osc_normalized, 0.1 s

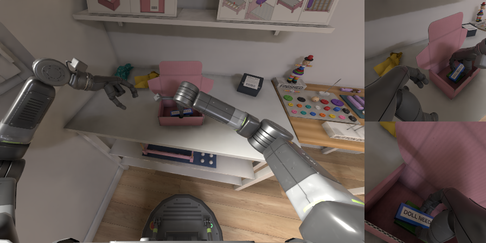R 555 4 46, 0 0 -100, 100 2 0, 29, tips 15 24 124, 24 66 126, 7 69 125, -10 43 56, -22 41 51. L 504 219 168, -17 -47 -87, -94 34 0, 61, tips 15 -9 124, 24 -84 125, 7 -84 125, -10 -41 66, -22 -39 60. Base. Head 0 46. Camera 132 2 514, 61 0 -79, 0 -100 0

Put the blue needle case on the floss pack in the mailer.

[0.000, 0.000, 0.000, 0.000, 0.000, 0.000, 0.71, -0.001, -0.009, 0.002, 0.000, 0.000, 0.000, 0.001, 0.007, 0.001, 0.000, 0.000, 0.000, 0.000, 0.000, 0.000, 0.000, 0.000, 0.000, 0.000, 0.000, 0.000, -0.27, 0.000, 0.000, 0.000, 0.000, 0.000, 0.000, 0.000, 0.000, 0.000, 0.000, 0.000, 0.000, 0.000, 0.000, 0.000, 0.000, 0.000, 0.000, 0.000, 0.000]
